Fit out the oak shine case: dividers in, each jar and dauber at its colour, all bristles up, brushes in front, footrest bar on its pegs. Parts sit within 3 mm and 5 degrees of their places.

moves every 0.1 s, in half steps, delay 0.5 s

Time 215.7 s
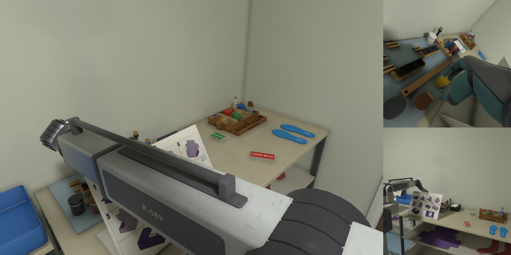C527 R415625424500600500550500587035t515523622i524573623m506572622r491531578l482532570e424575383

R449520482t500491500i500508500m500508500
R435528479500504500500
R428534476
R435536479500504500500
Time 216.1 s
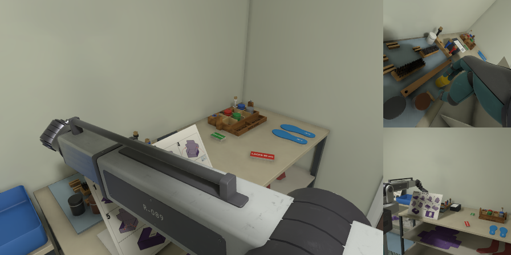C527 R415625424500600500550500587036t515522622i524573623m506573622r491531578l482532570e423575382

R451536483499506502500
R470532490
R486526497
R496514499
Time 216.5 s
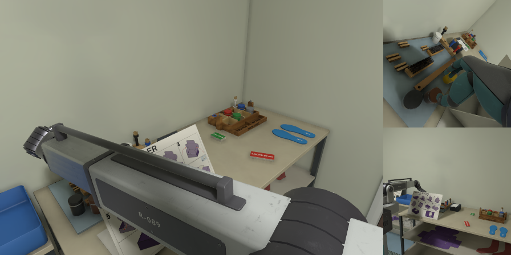C527 R404629420500600501551499586055t515512622i524583623m506583622r491531578l482532570e412579380

R500506500
hold
hold
hold
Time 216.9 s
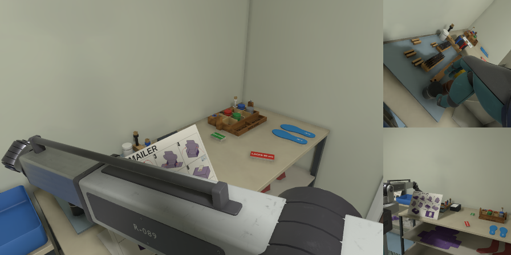C527 R392637416500600500554500584057t515511622i524583623m506583622r491531578l482532570e401585377

R501502503
R500502504
R500504504
hold
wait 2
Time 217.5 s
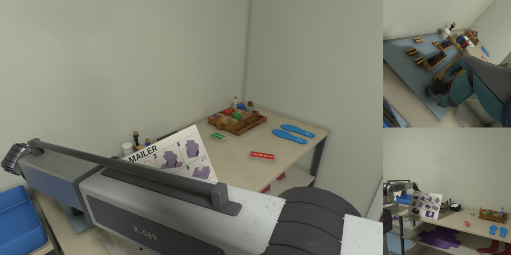C527 R392638415500600500554500584057t515511622i524583623m506583622r491531578l482532570e401586377

R500512500
R501522498
R501530496
R501536498498500499500
R500534500
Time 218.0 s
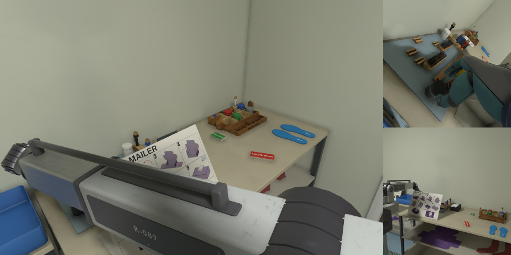C527 R392638416500600500554500584057t515511622i524583623m506583622r491531578l482532570e401587377

R500526500
R502514501
hold
hold
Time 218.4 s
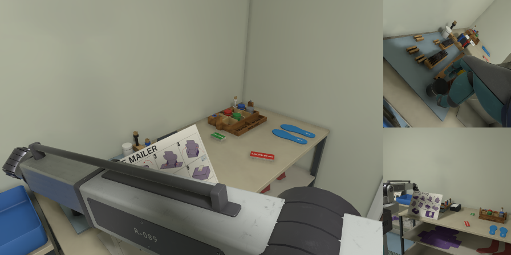C527 R392642415500600500554500584057t515511622i524583623m506583622r491531578l482532570e401590377

hold
Rt500502500i499496500m500497500
Rt500506500i499492500m500493500
Rt501509500i500490500m500490500
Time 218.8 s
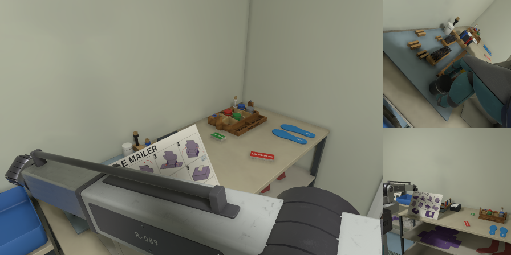C527 R391647415500600500554500584057t515511622i524583623m506583622r491531578l482532570e400594377

Rt500510500i500495500m500490500
Rt500508500i500495500m500496500
Rt500498500i500498500m500501500
Rt501504499i499495500m500497499r500499497l501500498
Rt501510497i499492499m500493498r500499496l502499496
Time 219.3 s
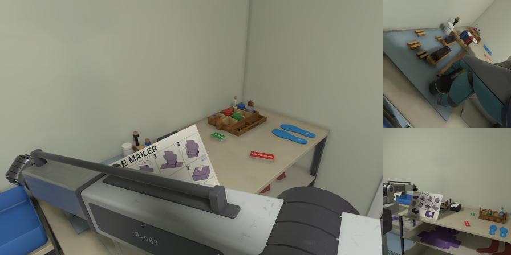C527 R392647415500600500554500584048t515515622i523577623m506578622r491531578l482532570e400594377

R499498502t501513497r500499496
R499486502t501516496i499489498m500490498r500499496l502499496
R501466503t501516497r500499496l501500496
R504448501r500499496l501499496
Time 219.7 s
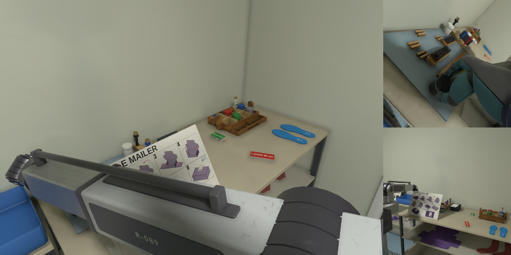C527 R392647415500600500554500584043t515517622i524575623m506575623r491531578l482532570e400594377

R513434510500496500500i499491499m500492498r500499496l501500496
R532426523500488500500t502516497m500493498r500499496l501500496
R554434538500482500500r500499496
R571454549500476500500t502517496r500499496l500500498
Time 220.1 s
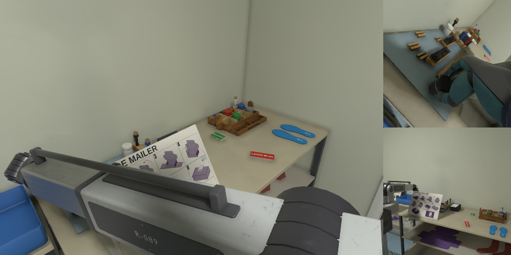C527 R391645415500600500554500584040t515518622i524573623m506572623r491530574l483531565e400593377

R581466556500472500500r500500496l500500498
R585470557500472500500
R585470557500472500500
R583470556500472500500t501516497r500500497
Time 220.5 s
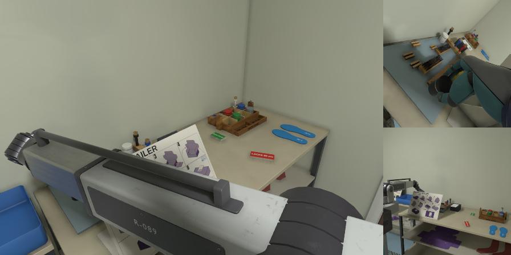C527 R396629418500600500549500587040t515517622i524572623m506572623r492529569l484531559e405580378

R581470556502472501500
R581472556502472501500
R575482551500476500500
R558496542500478500500
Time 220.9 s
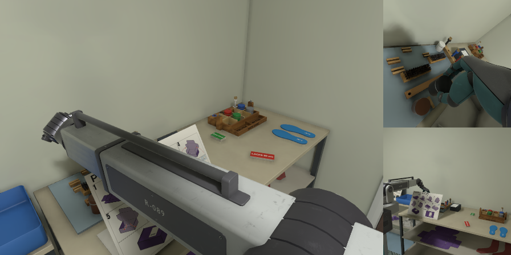C527 R414621430500600499530501596040t515518622i524572623m506572623r492528566l483531557e425572385

R540512529502484501500
R522524515
R507522505
R501512503
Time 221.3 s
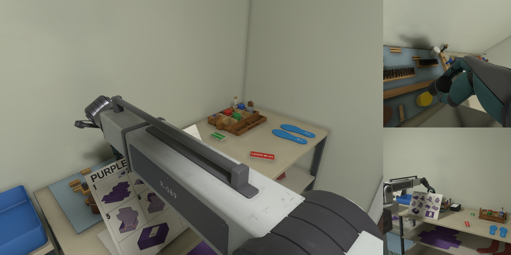C527 R432614442500600500508500600040t515517622i524572623m506572623r492528565l483531556e447566394

hold
hold
hold
hold
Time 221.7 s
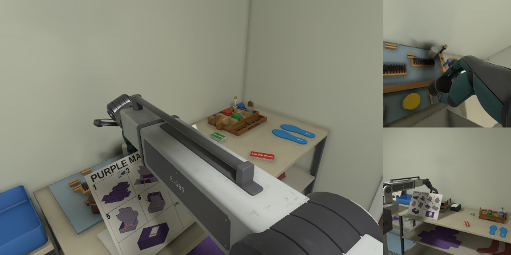C527 R440617447500600500499500600040t515517622i524572623m506572623r492528565l483531556e457567399

hold
R498502499
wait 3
B500498500
B501493500
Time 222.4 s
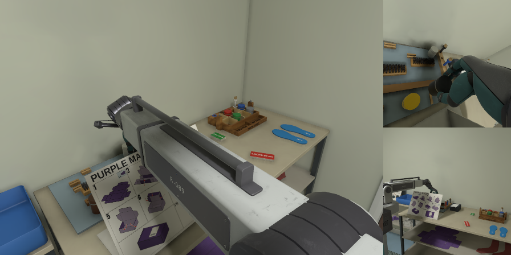C527 R440617447500600500499500600040t515517622i524572623m506572623r492528565l483531556e457568399

R501504503t502517497r500501498 B502486500
B503478500
B504471501
B504464501
B505458500
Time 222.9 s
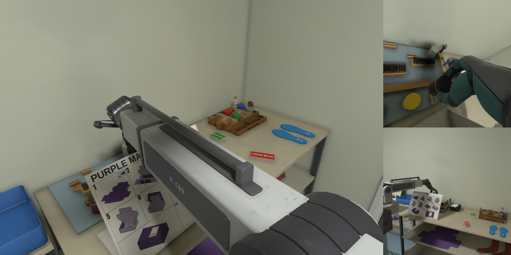C527 R440617447500600501500499600040t515517622i524572623m506572623r492528565l483531556e458568399

B506452500
B507446501
B508441501
B508439501
